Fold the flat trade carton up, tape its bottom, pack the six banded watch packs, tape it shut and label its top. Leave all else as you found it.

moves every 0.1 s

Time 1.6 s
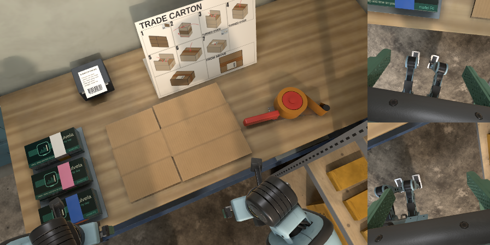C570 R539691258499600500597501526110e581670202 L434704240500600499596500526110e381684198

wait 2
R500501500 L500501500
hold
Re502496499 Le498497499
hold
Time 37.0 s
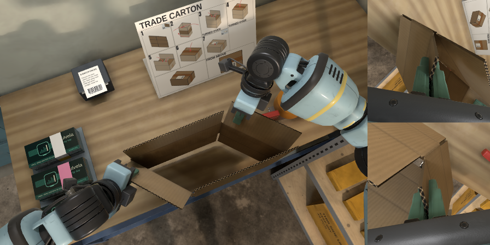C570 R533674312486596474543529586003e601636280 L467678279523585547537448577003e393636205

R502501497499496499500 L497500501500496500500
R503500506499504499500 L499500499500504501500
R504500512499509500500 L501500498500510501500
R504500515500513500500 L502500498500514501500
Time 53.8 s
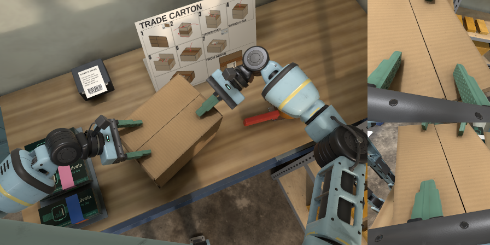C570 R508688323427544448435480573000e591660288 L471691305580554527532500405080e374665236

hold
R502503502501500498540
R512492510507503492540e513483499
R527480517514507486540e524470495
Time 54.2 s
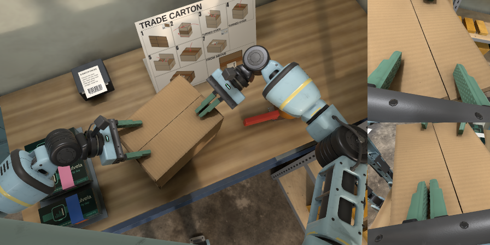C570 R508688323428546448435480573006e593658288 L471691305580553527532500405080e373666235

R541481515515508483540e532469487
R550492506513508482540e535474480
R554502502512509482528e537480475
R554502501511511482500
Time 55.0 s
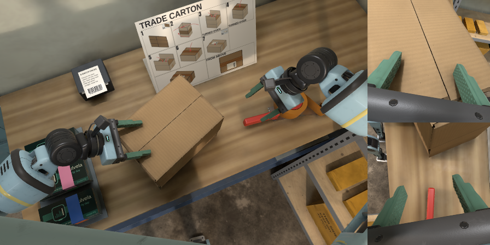C570 R552690328457590491452485587070e619643269 L471691306580553527532500405080e373666235

R542537505500514484500
R541538505500513484500
R542539504500513483500
R542538503500513483500
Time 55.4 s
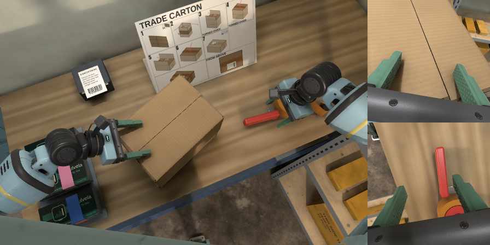C570 R571706329479598498469495595070e622644265 L471691306580553527532500405080e373666235

R542538503500512484500e501502498
R539535504501510485500
R524521503501506490500
R508508501
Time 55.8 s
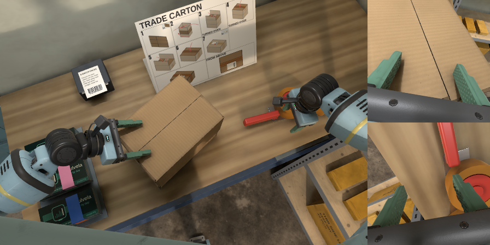C570 R586720330499600500483500598070e622646264 L471691306580553527532500405080e373666235

hold
hold
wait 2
R499501502
R499501503
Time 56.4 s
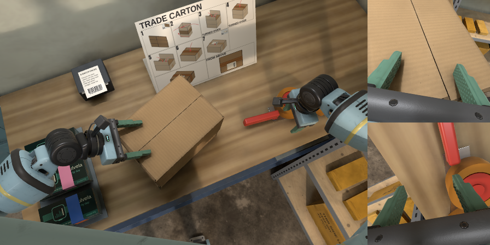C570 R587720330500600500483500598070e622646264 L471691306580553527532500405080e373666235

hold
hold
hold
L500520499 B500499501
L501520499495501504500 B500498505
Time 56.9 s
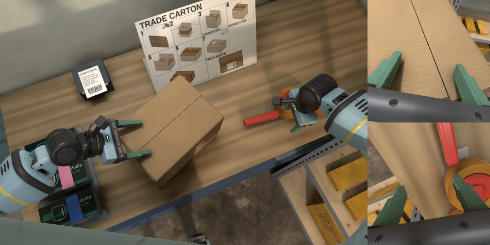C570 R586720330500600501482499598070e622646265 L471691306580553527532500405080e374666235

L503520500495502504500 B500497509
L505520501495503504500 B500496513
L506520501495503504500 B499495517
L507520500496504504500 B499495519
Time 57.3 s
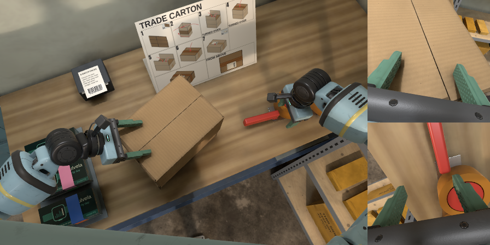C570 R582720335500600500478500598070e621646270 L471691306580554527532500405080e376666234

L508520500496504503500 B500494519
L507520501495504503500 B500494519
R499501502 L507520501495503504500 B500495517
L505520500495503504500 B500496514
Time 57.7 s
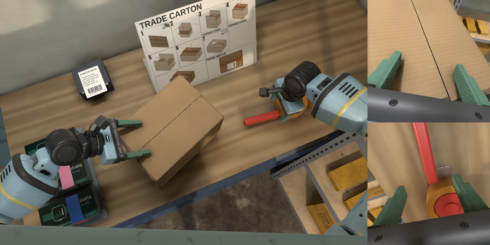C570 R577720340500600500473500596070e619646278 L471691306580554527532500405080e379667230

L503520499 B500497510
hold
hold
hold
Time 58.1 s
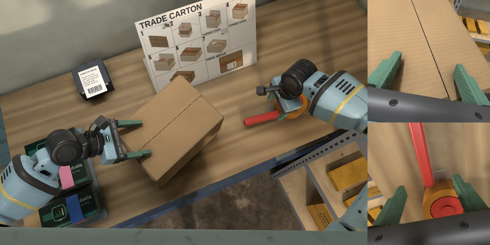C570 R575720341500600500472500596070e619646280 L471691306580553527532500405080e381667229

hold
R500519500500501500500 L500501502500500500500
R500536499500502500472
R500540498 L500502502
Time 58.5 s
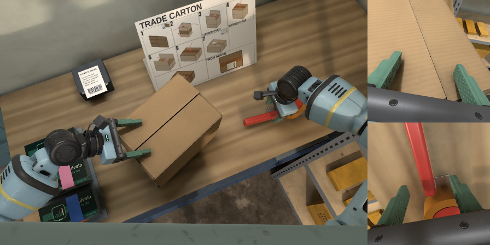C570 R575730341500600500473500596054e618648281 L471690306581552528532501405080e380668229

R501535498500501500500
R501530498
R500522499500500500460
R500512500500500500460
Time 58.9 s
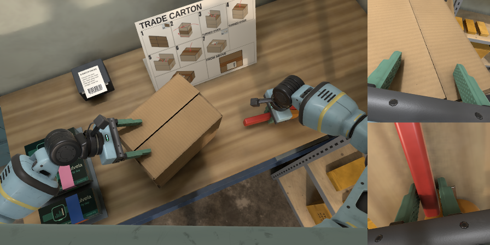C570 R575741340500600500474500596022e615653282 L471690306580553528532501405080e380667229

R501505499499500499472
hold
R500499499500500500500
R500480500
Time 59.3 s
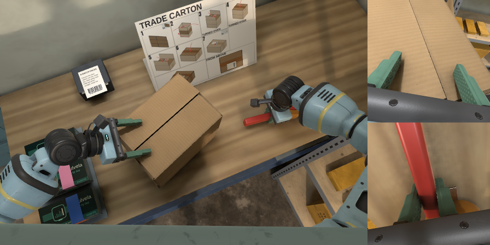C570 R575741340500600500474500596022e615653282 L471690306580552528532501405080e380667229

R499457503501501498500
R498449508509506492500
R496455511517510486500
R493462515522513486500
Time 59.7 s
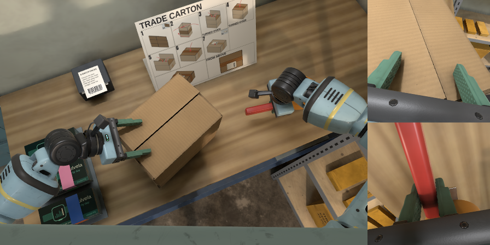C570 R574720343513598516484486598022e618647280 L471690306580553528532501405080e380667229

R492467518525515488500e496495505
R490471519528517492500e495497506
R488470520531517497500
R488471519532517502500
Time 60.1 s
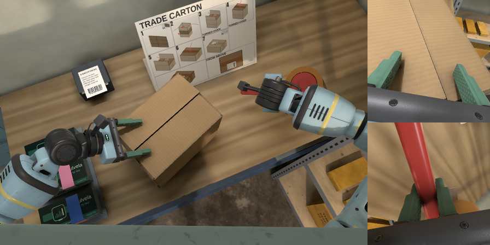C570 R571708351529584545503452588022e617646282 L471690306580552528532501405080e381667229

R488469519534516506500
R487468519535515512500
R486468518535514516500
R485468518534511521500
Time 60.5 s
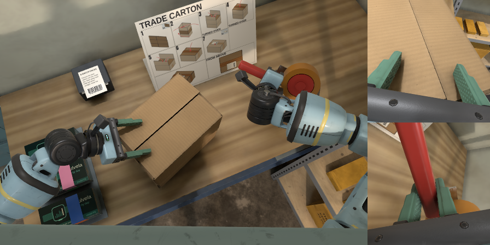C570 R564693360530554578537418543022e616648283 L471690306580552528532501405080e381667229

R484468517534508525500
R485468517532504527500e501502499
R484467516530500529500
R484467515528497530500
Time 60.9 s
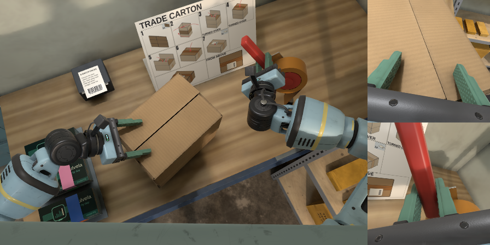C570 R558681366519527594569428507022e616650282 L471690306581552528532500405080e380667229

R483467514525493530500
R483468514522489528500
R483468514519486527500
R483470512515483525500
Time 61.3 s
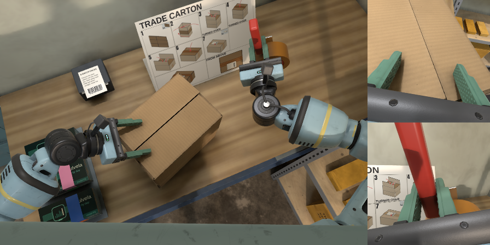C570 R550665373495495600596471503022e618651280 L471690306580553528532500405080e380667229

R483473510511480522500
R483477507506478517500
R482482504501476513500
R478486497497475509500
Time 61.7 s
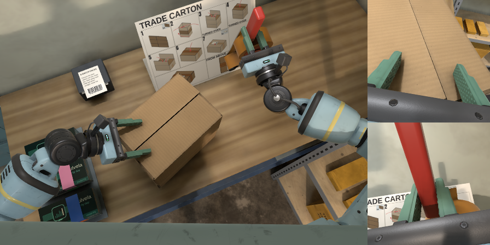C570 R541656375465483592593495535022e620650278 L471690306581552528532500405080e380667229

R473491490493473505500
R472498483488472499500
R472505477486474494500e506487494
R469504471491484495500e502488499
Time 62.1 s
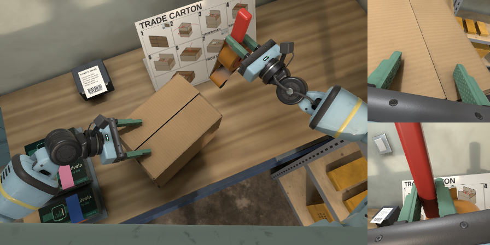C570 R529656366432498573573504568022e623646275 L471690306580553528532501405080e380667229

R467501469
R477501479
hold
hold
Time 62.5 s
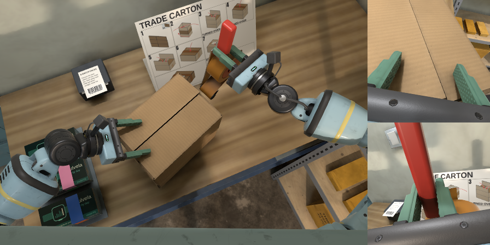C570 R521656359431500572572504569022e622644276 L471690306581552528532501405080e381667229

R501500501
R499500499 L499507500
R490501490 L499514499
R482502482 L499522499
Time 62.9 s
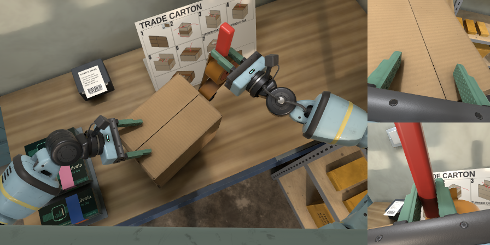C570 R519657356431500572572504569022e622645276 L471691306581552528532501405080e381668229

R482502483499500501500 L498520499
R487500488
R490495493
R492487495497498503500
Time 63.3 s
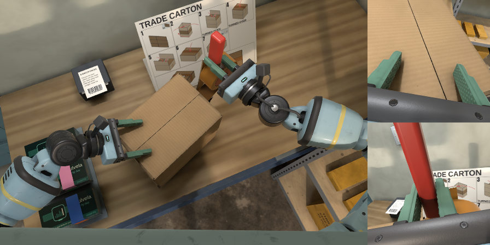C570 R515656352432500573573500568022e621645278 L471691306582550528532500405080e381669228

R493477496497498503500 L498520499
R493471496498499503500
R493469496499499503500
R493470496499498502500
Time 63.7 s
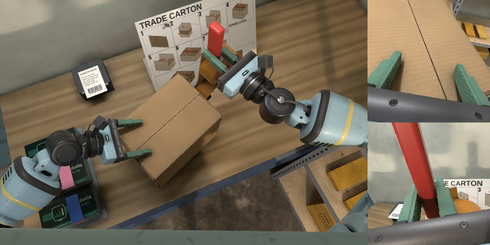C570 R514645351432500573573498568022e621642278 L471691306582550528532500405080e381669228

R488476491502498499500
R481482484506499495500e494492508
R476489479508499493500
R472495477509499491500
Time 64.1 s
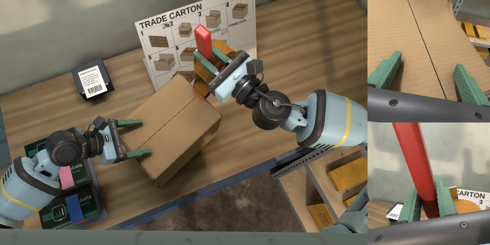C570 R506639344432500573572481567022e619639281 L471691306582549528532500405080e381669228

R466502471510499489500
R460506465511499488500
R455511460511499488500e463502532
R453514458512499487500e452502536
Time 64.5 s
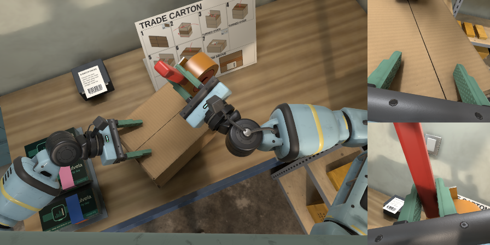C570 R490641327431499573565453561022e607639292 L471691306582550528532500405080e381669228

R450517456512499487500e439506537
R449518455511499487500e428509534
R452518456509499490500e424509527
R456517460508499491500e427510519 L498517500498500504512
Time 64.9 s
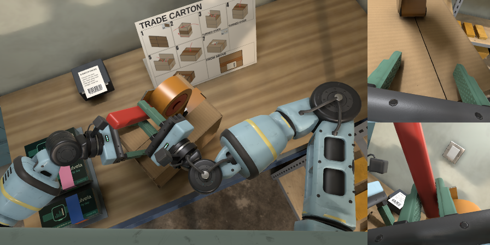C570 R469648308431499572552430549022e578641306 L471691306582549528532500405080e381669229

R466515469505499494500e440509510 L496501502497502499500
R475512478503500496500e455507504 L492486506496504494500
R482508485501500499500 L484484517496504490500
R486503487 L475491526497504488500
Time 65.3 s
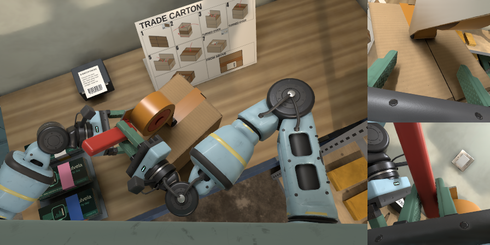C570 R459651299431499572546423544022e557643309 L465686311589541522527492404092e382671230

R488503489 L470504528496504487500
R488502489 L470506528497503487500
R488503489 L480513520498502491500
R488503490e481503497 L491520509e512503507
